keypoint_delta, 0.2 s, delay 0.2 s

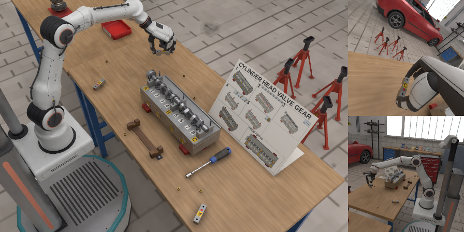R -61 1078 1384, 0 100 0, 100 0 6, 46, tips 21 20 177, 21 111 178, 9 64 89, -14 60 80, -31 59 72. Base. Camera 1178, 0 76 65, 100 0 0

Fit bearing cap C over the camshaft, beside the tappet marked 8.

R530462408516500495485500503t502530495i503469494m500501499r500501500l501499500
